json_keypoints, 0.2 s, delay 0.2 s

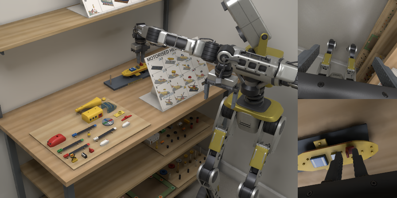R -61 -728 90, 0 0 -100, -97 25 0, 21. L 403 2 322, 0 0 -100, 0 -100 0, 110. Base. Camera 1702 537 1200, -70 -47 -54, -57 82 2
{"right": {"points": [-61.1, -728.2, 210.4, -41.5, -733.4, 90.4, -81.0, -723.2, 90.4]}, "left": {"points": [402.6, 2.1, 442.4, 402.7, -62.9, 322.4, 402.6, 67.1, 322.4]}, "base": [0.0, 0.0, 0.000]}

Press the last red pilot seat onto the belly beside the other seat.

{"right": {"points": [-18.7, -726.3, 232.5, 1.1, -731.2, 112.5, -38.6, -721.8, 112.5]}, "left": {"points": [402.6, 2.1, 442.3, 402.7, -62.9, 322.3, 402.6, 67.1, 322.3]}}
